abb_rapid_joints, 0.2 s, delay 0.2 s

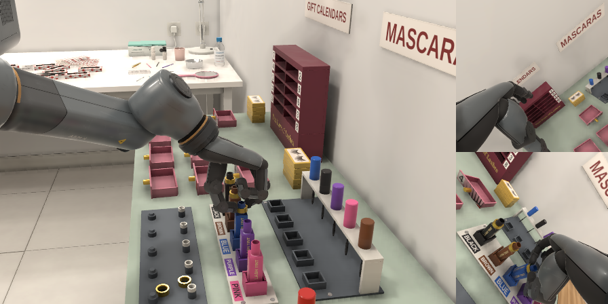R joints 31 77 -65 118 16 -49 62, 546 -281 69, 10 -23 -97, 97 22 5, 6, tips 17 30 107, 25 60 109, 6 44 70, -13 40 62. L joints 67 61 -41 126 63 -98 70, 544 113 392, 0 0 -100, -100 0 0, 96, tips 17 13 122, 29 -106 123, 6 -107 125, -18 -107 121. Torso joints 713. Base. Camera 442 -925 448, 11 91 -39, 99 -12 0
T_ROB_R: MoveAbsJ [31.1,77.2,-65.2,118.3,16.2,-49.3,62.2], vmax, fine, tool0;
T_ROB_R: g_MoveTo 5.9;
T_ROB_R: Set_thumb [17.3,29.6,107.3];
T_ROB_R: Set_index [25.1,59.9,108.6];
T_ROB_R: Set_middle [5.6,44.1,69.9];
T_ROB_R: Set_ring [-13.2,40.3,62.0];
T_ROB_L: MoveAbsJ [67.0,61.5,-41.0,126.4,63.2,-98.3,69.8], vmax, fine, tool0;
T_ROB_L: g_MoveTo 96.0;
T_ROB_L: Set_thumb [16.9,12.7,122.0];
T_ROB_L: Set_index [29.1,-106.0,123.5];
T_ROB_L: Set_middle [5.6,-106.9,124.6];
T_ROB_L: Set_ring [-18.0,-107.0,121.0];
Set_torso [713.3];
Set_base [0.0,0.0,0.0];

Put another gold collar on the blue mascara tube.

T_ROB_R: MoveAbsJ [30.9,76.8,-65.3,117.8,15.7,-49.1,62.4], vmax, fine, tool0;
T_ROB_R: g_MoveTo 2.8;
T_ROB_R: Set_thumb [16.3,31.6,106.3];
T_ROB_R: Set_index [25.1,58.0,107.8];
T_ROB_R: Set_middle [5.6,44.1,68.9];
T_ROB_R: Set_ring [-13.2,41.3,61.0];
Set_base [-0.2,0.0,0.0];
